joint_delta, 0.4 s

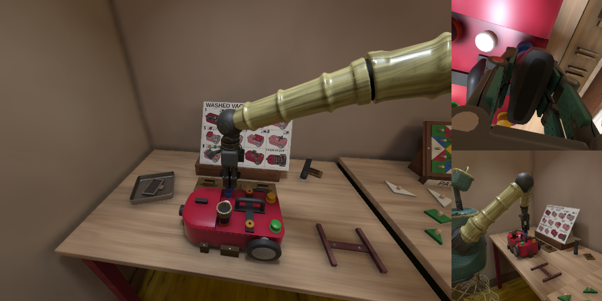R joints 131 8 63 106 -53 -64 -22, 587 168 208, 1 -1 -100, 98 20 1, 34. Torso joints 590. Base. Camera 134 31 625, 81 28 -52, 33 -94 0

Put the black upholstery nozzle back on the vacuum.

R498490500501500509508491 B500500500
